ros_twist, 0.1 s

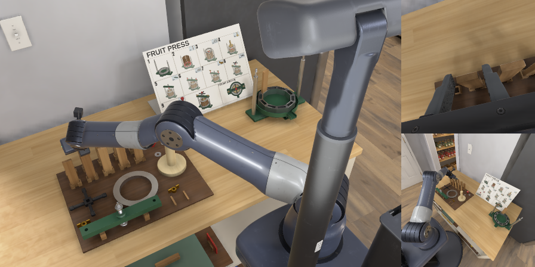R 704 439 125, 65 1 -76, 1 -100 0, 43. Base. Camera -329 491 1041, 66 -32 -68, -47 -88 -4

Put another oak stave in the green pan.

twist: {linear: {x: 0.002, y: -0.002, z: -0.005}, angular: {x: 0.01, y: -0.08, z: -0.09}}
gripper: {position: 0.018}
cmd_vel: {linear: {x: 0.000, y: 0.000}, angular: {z: 0.00}}
